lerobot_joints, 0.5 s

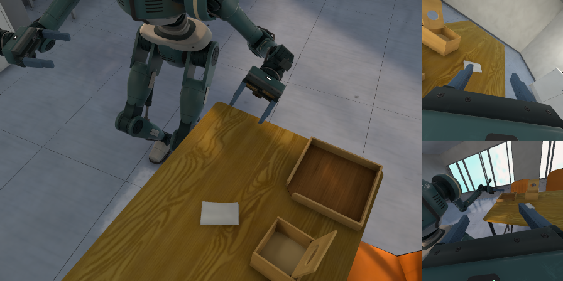R joints 47 22 -21 88 -58 88 -54, 450 -51 1060, -32 95 -7, 95 31 -2, 110. L joints -33 24 60 128 -92 52 -16, 346 472 950, 97 -12 -22, -4 -94 33, 82. Torso joints 323. Camera 990 650 1618, -58 -26 -77, -41 91 0
{"right_j1.pos": 47.5, "right_j2.pos": 21.9, "right_j3.pos": -21.4, "right_j4.pos": 88.0, "right_j5.pos": -58.3, "right_j6.pos": 88.2, "right_j7.pos": -53.8, "right_grip.pos": 100, "left_j1.pos": -33.0, "left_j2.pos": 23.9, "left_j3.pos": 59.7, "left_j4.pos": 128.4, "left_j5.pos": -91.8, "left_j6.pos": 52.2, "left_j7.pos": -16.1, "left_grip.pos": 75, "t1.pos": 322.9}

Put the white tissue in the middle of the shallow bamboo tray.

{"right_j1.pos": 47.5, "right_j2.pos": 21.9, "right_j3.pos": -21.3, "right_j4.pos": 88.0, "right_j5.pos": -58.2, "right_j6.pos": 88.3, "right_j7.pos": -53.8, "right_grip.pos": 100, "left_j1.pos": -16.3, "left_j2.pos": 36.3, "left_j3.pos": 34.6, "left_j4.pos": 121.2, "left_j5.pos": -132.8, "left_j6.pos": 54.3, "left_j7.pos": 11.6, "left_grip.pos": 62, "t1.pos": 322.6}
